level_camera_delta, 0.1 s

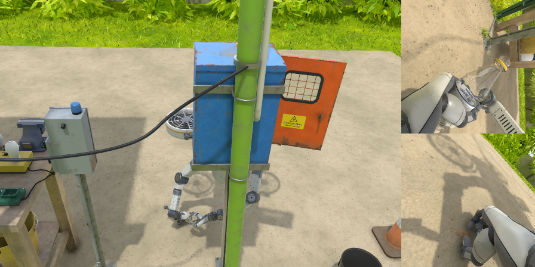R -76 2026 1690, 2 100 1, 70 -2 71, 9, tips 17 30 107, 18 64 108, 6 43 74, -10 40 66, -21 39 60. L -21 1823 1571, -86 0 52, 38 -68 62, 22, tips 16 -22 124, 21 -66 124, 4 -53 124, -12 -56 120, -27 -88 109. Camera 2029, 2 57 82, 100 -3 0

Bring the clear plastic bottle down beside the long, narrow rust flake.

R501505499500500500501t500500500i500499499m500501500l500500499 L500500500500500500485t500491498i500503499m500503499r500501500l500500500
